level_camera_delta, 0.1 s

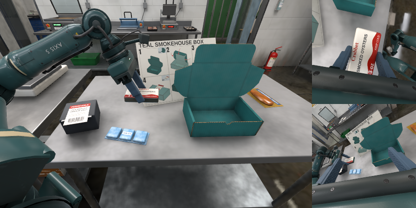R 259 5 145, -22 31 92, 94 33 11, 110. L -47 230 382, 44 90 -2, -2 -1 -100, 57. Base. Head 31 36. Camera 412, 0 58 81, 100 0 0

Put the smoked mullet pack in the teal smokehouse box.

R501500500500500500500 L501500500500500500490 B516465542
